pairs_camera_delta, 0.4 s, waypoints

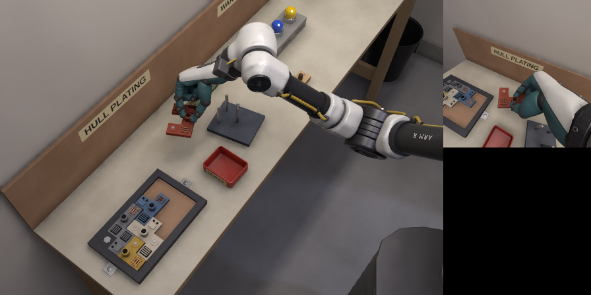R -73 -72 1026, -22 82 53, -86 -42 29, 4, tips 15 33 124, 16 58 125, 7 45 63, -10 43 56, -22 42 51. Base. Camera 945, 0 -57 -82

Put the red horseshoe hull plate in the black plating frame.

position x=-27 y=+61 z=-32 rotation rx=-0.2 ry=-16.8 rz=-24.3 grip=-4 thumb thumb_x=+1 thumb_y=+8 thumb_z=-3 index index_x=+2 index_y=-9 index_z=-3 ring ring_x=+0 ring_y=+0 ring_z=+0 little little_x=+0 little_y=+0 little_z=+0 | base forward=+0 left=+0 turn_left=+0.0
